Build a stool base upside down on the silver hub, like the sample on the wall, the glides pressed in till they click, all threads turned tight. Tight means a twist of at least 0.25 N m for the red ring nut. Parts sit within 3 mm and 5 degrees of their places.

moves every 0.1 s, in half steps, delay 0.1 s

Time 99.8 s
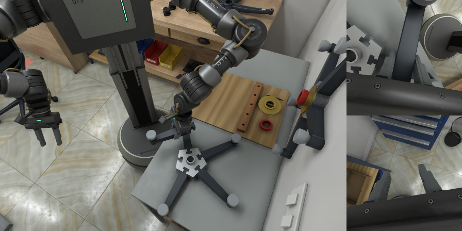C557 R367681335501582443400500497056e343583332 L486700350473596494477500597033e549612387

L460498446498540501500e436480445
L460502446498538501500e430478445
L460516448498538501500
L464536453500536500500
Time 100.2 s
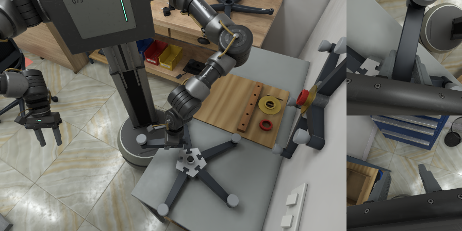C557 R367681335501582443400500497056e343583332 L478700338472596501506500600033e535609376

L476546470500524500500
L491544486
L500528500
L503510501
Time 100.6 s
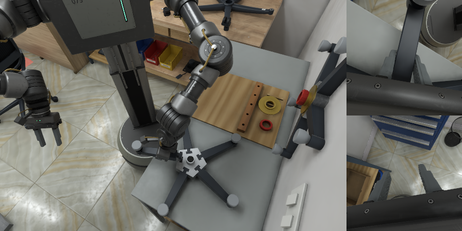C557 R366682335502582443400500497056e343583332 L473708333473596506520500598033e526613372

hold
hold
hold
hold
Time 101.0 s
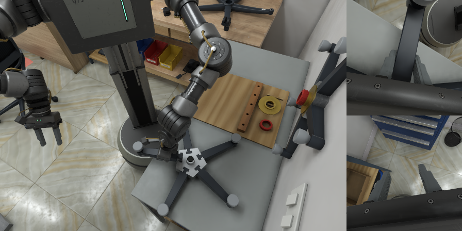C557 R367681335501582443400500497056e343583332 L474710333473596505520500598033e526614372

L499502503
L499506503501502502500
L499514503
L500524500
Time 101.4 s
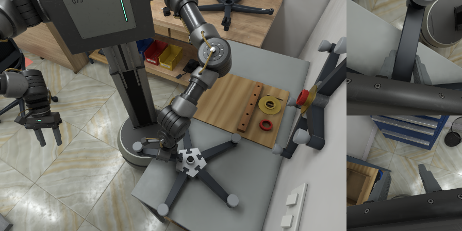C557 R367681335502582443400500497056e343583332 L473710333473596505520500598033e525614372

L500534500
L500538500
L500536500
L501530502
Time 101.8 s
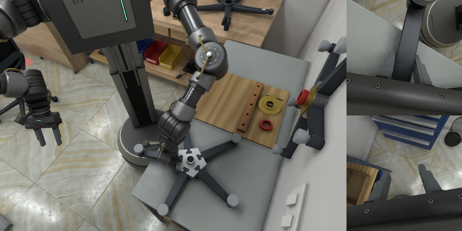C557 R367682335502582443400500497056e343583332 L473717333472596506521500598033e523618372

L500514500
hold
hold
L498500501500500500521
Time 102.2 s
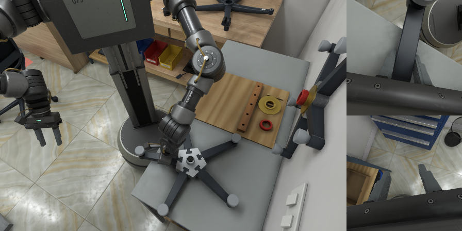C557 R367681335502582443400500497056e343583332 L473721333472596506521500598033e521621373

hold
hold
hold
L501494502
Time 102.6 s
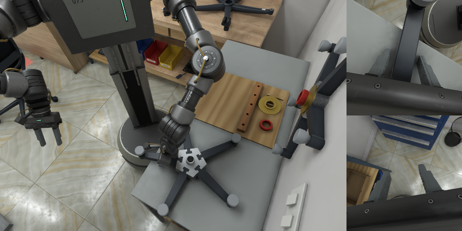C557 R367681335502582443400500497056e343583332 L473721333472596506521500598054e521621373

L501466502
L504432501500498500500
L514408506501490502500
L530408516501482502500
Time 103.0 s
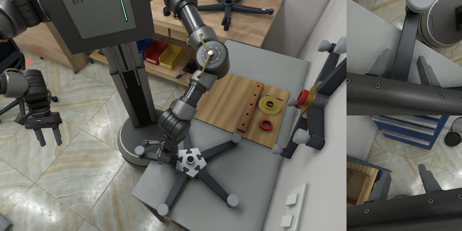C557 R367682335502582443400500497056e343583332 L474709333472596505518500598054e527613373

L546436527501472504500
L560466531501464504500
L568490535502460506500
L565498534500460506500
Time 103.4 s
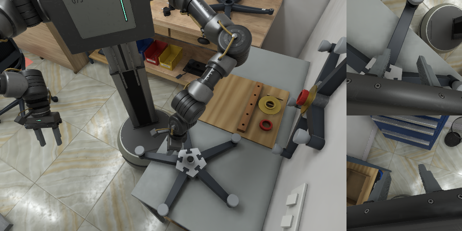C557 R367681335502582443400500497056e343583332 L484700338470595499498500600054e540609379

L566502536499460504500
L565500534499460504500
L565498534499460504500
L565500534499458504500
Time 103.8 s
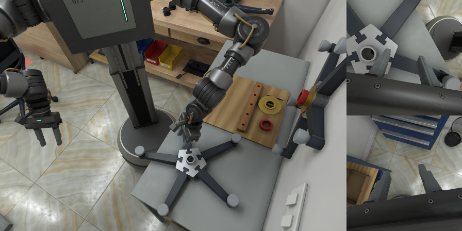C557 R367681335502582443400500497056e343583332 L497700345468594490470500595054e556611393

L567500533499460504500
L568500535497460505500
L567500533497460503500
L568500535497460503500
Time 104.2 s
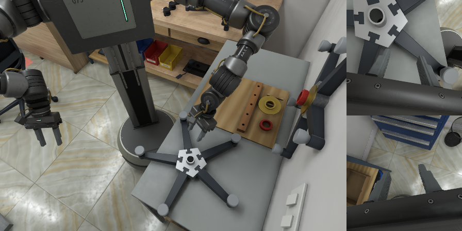C557 R367681335502582443400500497056e343583332 L513700353470593478441500580054e570612412

L567500533497460503500
L569500532497460503500
L567500533497460503500
L570500534497460503500
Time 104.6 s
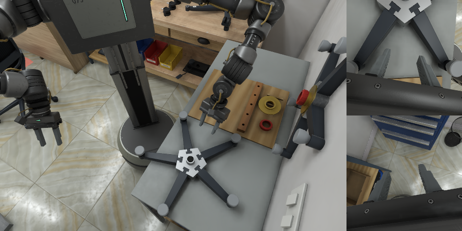C557 R367681335502582443400500497056e343583332 L525700359475592469423500563054e575612424

L570498534497458503500
L568498535496460501500
L570500534496460501500
L572500536494458502500
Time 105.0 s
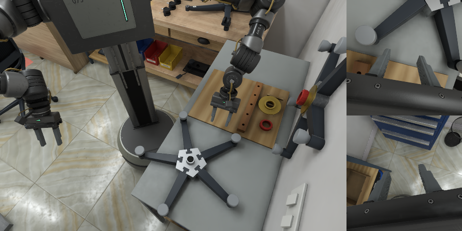C557 R367681335502582443400500497056e343583332 L542700367485591460406500535054e581610443

L570500534494460500500
L570500534496460499500
L570502534496460499500
L570502534495458497516
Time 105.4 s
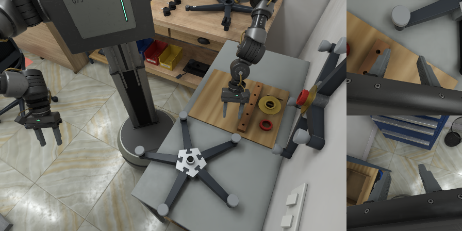C557 R367681335502582443400500497056e343583332 L554700372495589455401500510054e582608452

L568504535496460495500
L568504535496460495500
L568504535496460495500
L568504535496460495500
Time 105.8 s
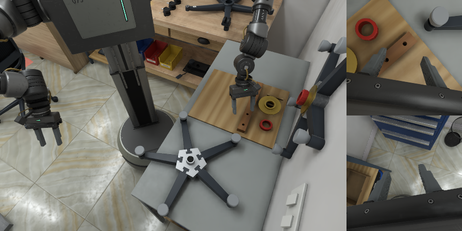C557 R367681335502582443400500497056e343583332 L570701380513587453403503478070e583605462

L569506537498458492500
L566508536499460492500
L564508536499460492500
L566506536499460492500
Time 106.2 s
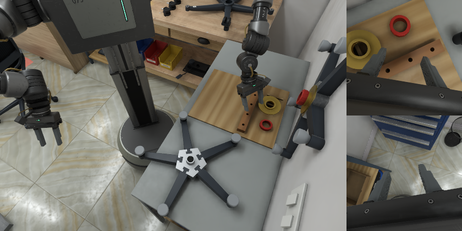C557 R367681335502582443400500497056e343583332 L584702388531586458413507451070e583604465

L565506538499460492500
L562506537501460491500
L562506537502460493500e502498487
L559506534502462493500
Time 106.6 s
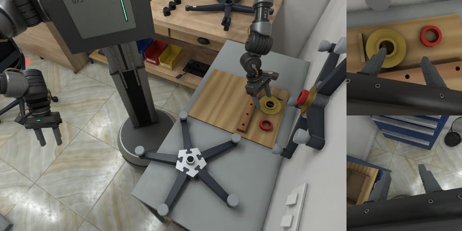C557 R367681335502582443400500497056e343583332 L596703394544584468429511431070e583604465

L548504526502470493500
L532504521503480495500
L516502512501490497500
hold
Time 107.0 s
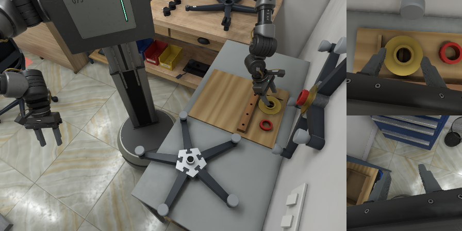C557 R367681335502582443400500497056e343583332 L605704399552582478444514419070e583605463

hold
hold
L506524494
L515548487
L515558489
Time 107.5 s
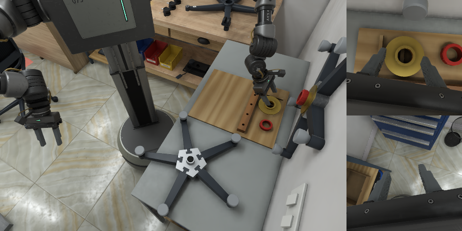C557 R367681335502582443400500497056e343583332 L605706399553582478444514418070e583606462

L510546491
L503528497
hold
hold
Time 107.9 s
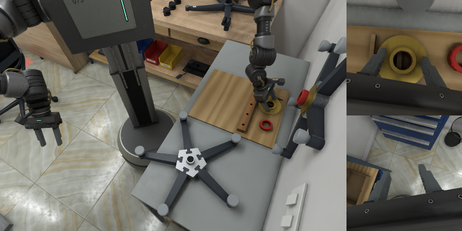C557 R367681335501582443400500497056e343583332 L608716397553582479444515418070e582611457

L498498501500498500468
hold
L501500497500500500500
hold
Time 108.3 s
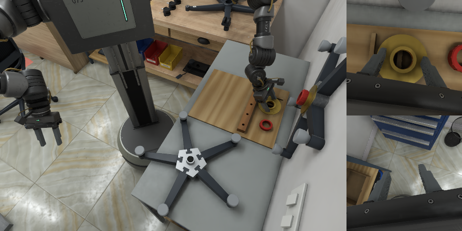C557 R367681335502582443400500497056e343583332 L608715398553582479445514418069e582611457

hold
hold
L499496503
L491474505
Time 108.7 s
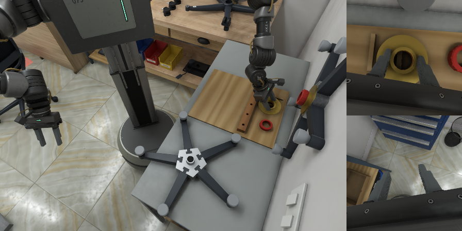C557 R367681335501582443400500497056e343583332 L608716397553582479444515418051e582611457

L483448507
L465424503498502501500
L448414494498504501500
L428432471498508501500
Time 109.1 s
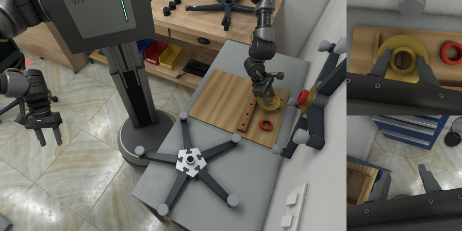C557 R367681335501582443400500497056e343583332 L601703398552583478443514419051e583605462

L415460445498510501500
L407486427496512501500e498522429
L408496422496514501500e492526416
L406498423496514501500e490528411
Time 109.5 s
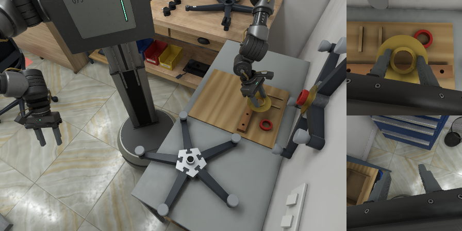C557 R367682335501582443400500497056e343583332 L584698386549582472437512424051e582608451

L405498427497514503500e481530407
L405498427497514503500e478528404
L407498427497514503500
L410498428496514501500
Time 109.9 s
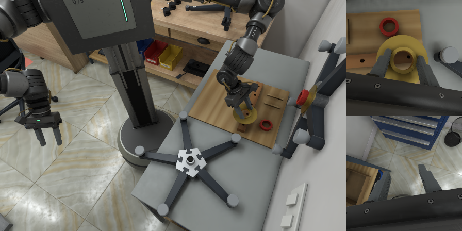C557 R367681335501582443400500497056e343583332 L567698373545583466430509429051e579612436

L407498427497514503500e459512400
L405500427499514503500e454496389
L407498427499514503500e446476385
L408496431496514501500e443476394
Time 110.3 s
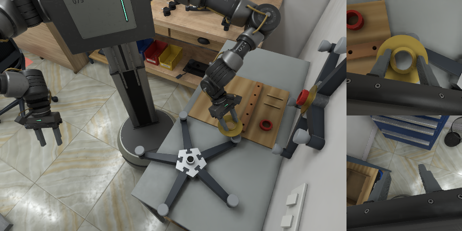C557 R367681335501582443400500497056e343583332 L546698356539583460422506437051e568614410

L408496429497514503500e439486408
L408498431497514503500
L408498429497514503500
L408498431497514503500
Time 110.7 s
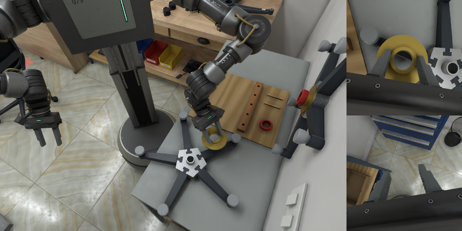C557 R367681335501582443400500497056e343583332 L527698341534582454417504445051e556613393

L406498429497514503500
L411500432497514503500
L417506436497512503500
L442520458499508503500
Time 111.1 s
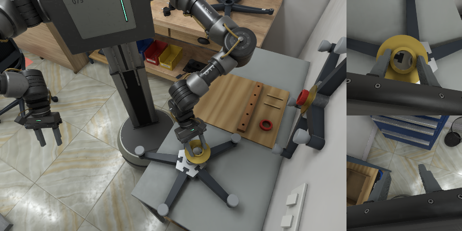C557 R367682335501582443400500497056e343583332 L509699327527582450412501453051e543616383

L473530481498504501500
L495522497
hold
L503498503
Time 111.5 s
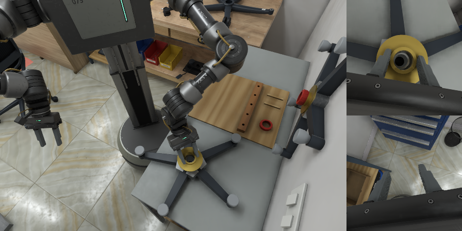C557 R367681335501582443400500497056e343583332 L505703324526582449411500455051e539619381

hold
hold
L501502502
L501508502
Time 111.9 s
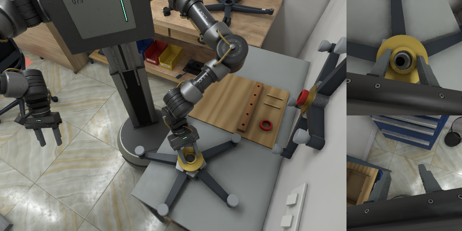C557 R367682335502582443400500497056e343583332 L505703325526582449411500455051e540619382

L501518502
L501524502
L501528502
L501526502
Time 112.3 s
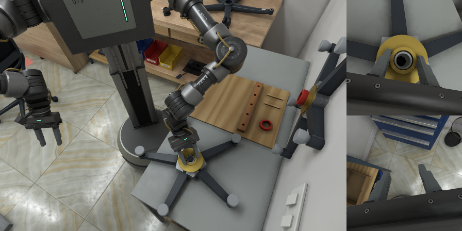C557 R367681335501582443400500497056e343583332 L505707325526582449411500455051e539621382

L498516501
hold
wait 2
L500500500501500502519
hold
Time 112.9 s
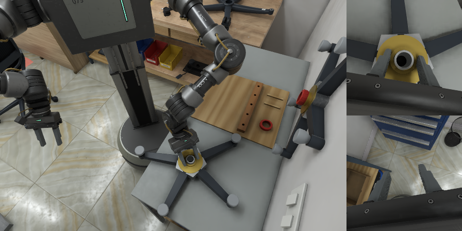C557 R367681335502582443400500497056e343583332 L505710325526582449411500455051e539623383

hold
hold
hold
hold
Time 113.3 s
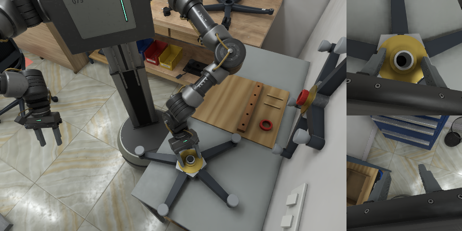C557 R367681335502582443400500497056e343583332 L505710325526582449411500455070e539623383

L503482501
L503450503
L523434512500498500500
L556442530500494500500
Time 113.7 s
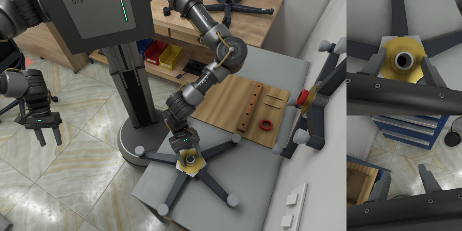C557 R367681335502582443400500497056e343583332 L506704325526582449411500455070e542619383

L586466546500492500500
L601486554500490500500
L606496556500490500500
L604500557500490500500
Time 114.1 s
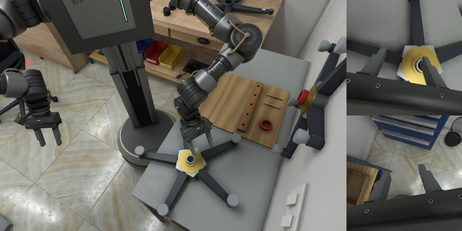C557 R366682335502582443400500497056e343583332 L521698333528582450413500450070e553615391

L604500555500492500500
L604500557500492500500
L602500557500490500500e556480591
L604502557500490500500e550476591
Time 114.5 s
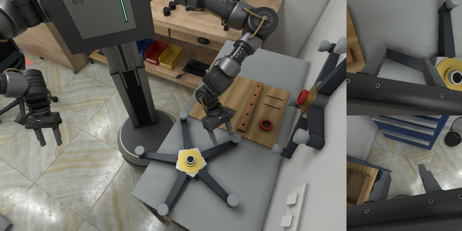C557 R367682335502582443400500497056e343583332 L542698344531582452417500445070e568613410

L604506555500490500500
L606510556500492500500
L602514557500492500504
L604518557499490498500
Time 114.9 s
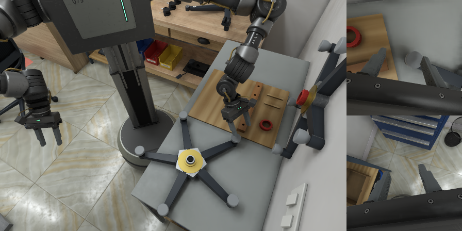C557 R367681335502582443400500497056e343583332 L563699355534582455421500439070e578609429

L601522554499490498500
L599528552500492500500
L587526548500492500500
L563520534
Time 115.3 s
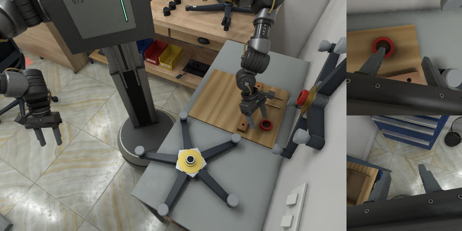C557 R367681335502582443400500497056e343583332 L585704367538582457425500434074e581608444

L536512520500496500500
L515504508
hold
hold
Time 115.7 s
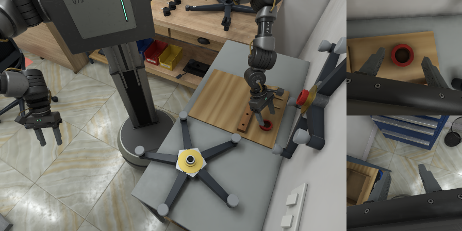C557 R367681335501582443400500497056e343583332 L594706372539582458427500432074e582608449

hold
hold
hold
L506524492e497510484
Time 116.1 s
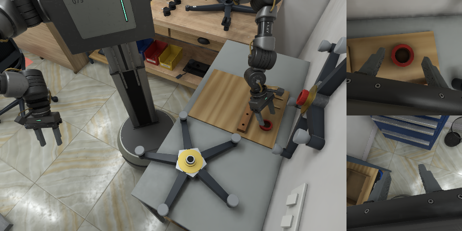C557 R367681335501582443400500497056e343583332 L594706372539582458427500432074e582608449

L512548486e492524469
L512558486e490528463
L508548491
L503530497
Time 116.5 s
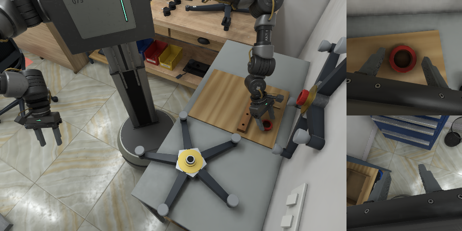C557 R367682335501582443400500497056e343583332 L596716369539582458427500432074e580613442

hold
hold
L500498500499500498468
hold
